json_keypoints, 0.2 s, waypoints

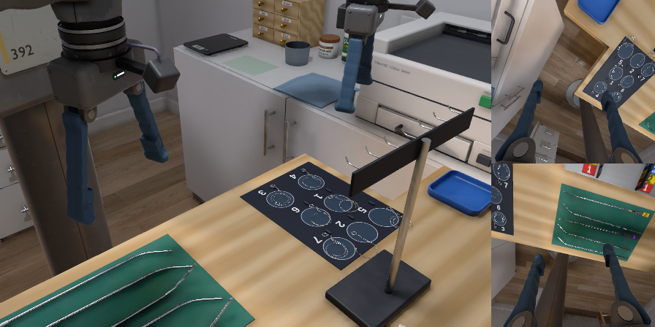R 400 -115 170, 0 0 -100, 19 -98 0, 124. L 489 353 145, 0 0 -100, 19 -98 0, 124. Camera 786 -373 477, -51 67 -54, 80 60 -1
{"right": {"points": [399.7, -115.3, 290.3, 386.2, -44.4, 170.4, 413.1, -185.9, 170.3]}, "left": {"points": [488.8, 353.3, 264.6, 502.6, 282.6, 144.7, 475.1, 424.0, 144.6]}}

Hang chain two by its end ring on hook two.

{"right": {"points": [399.7, -115.3, 290.3, 389.9, -64.1, 170.4, 409.4, -166.2, 170.3]}, "left": {"points": [487.6, 354.9, 264.6, 501.4, 284.2, 144.7, 473.9, 425.6, 144.6]}}
